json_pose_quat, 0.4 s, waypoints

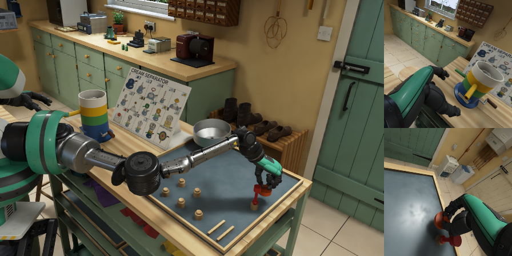R 83 -890 80, 0 -1 -100, 1 -100 1, 8, tips 15 33 124, 23 56 125, 7 55 124, -10 41 61, -21 40 55. L 494 -13 172, 7 -81 -58, -100 -10 1, 86, tips 15 4 124, 24 -97 125, 6 -97 126, -10 -41 66, -22 -39 60. Base. Camera -787 -567 738, 89 -6 -45, -4 -100 5
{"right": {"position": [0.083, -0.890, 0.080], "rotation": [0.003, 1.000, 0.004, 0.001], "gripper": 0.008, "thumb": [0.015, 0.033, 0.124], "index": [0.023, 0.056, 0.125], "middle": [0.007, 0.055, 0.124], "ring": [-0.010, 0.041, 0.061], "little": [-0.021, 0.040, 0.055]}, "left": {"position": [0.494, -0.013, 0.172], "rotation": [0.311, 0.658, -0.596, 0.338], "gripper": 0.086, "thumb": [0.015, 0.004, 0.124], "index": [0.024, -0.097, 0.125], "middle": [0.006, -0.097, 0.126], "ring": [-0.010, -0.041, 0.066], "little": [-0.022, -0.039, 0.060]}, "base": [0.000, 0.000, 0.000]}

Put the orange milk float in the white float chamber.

{"right": {"position": [0.156, -0.781, 0.141], "rotation": [-0.002, 0.993, 0.120, -0.001], "gripper": 0.000, "thumb": [0.016, 0.036, 0.123], "index": [0.023, 0.054, 0.125], "middle": [0.007, 0.054, 0.124]}, "left": {"thumb": [0.015, 0.005, 0.124], "middle": [0.006, -0.098, 0.126], "little": [-0.021, -0.039, 0.060]}}
